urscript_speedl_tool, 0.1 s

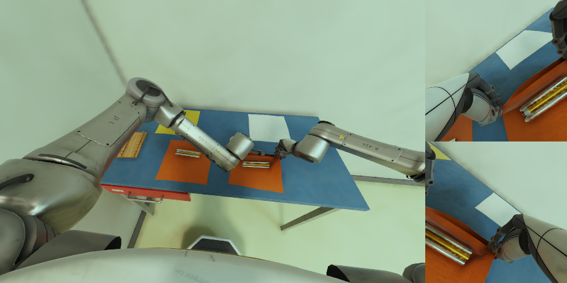R 334 600 399, 0 100 0, 10 0 99, 0, tips 20 59 129, 29 59 136, 5 52 133, -11 52 131. L 122 598 411, 0 100 -1, -9 -1 -100, 0, tips 18 -47 132, 25 -61 135, 7 -60 134, -11 -57 131. Base. Head 6 50. Camera 796, 0 77 64, 100 0 0

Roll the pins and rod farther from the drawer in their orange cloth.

speedl(in_tool([0.002, 0.003, -0.024, 0.00, 0.00, 0.00]), a=5) # right
rq_move(255) # right
set_thumb([0.000, 0.000, 0.000]) # right
set_index([0.000, 0.000, 0.000]) # right
set_middle([0.000, 0.000, 0.000]) # right
set_ring([0.000, 0.000, 0.000]) # right
speedl(in_tool([-0.002, -0.021, -0.025, 0.00, 0.00, 0.00]), a=5) # left
rq_move(255) # left
set_thumb([0.000, 0.000, 0.000]) # left
set_index([0.000, 0.000, 0.000]) # left
set_middle([0.000, 0.000, 0.000]) # left
set_ring([0.000, 0.000, 0.000]) # left
set_base([0.000, 0.000, 0.00])
set_head([0.00, 0.00])
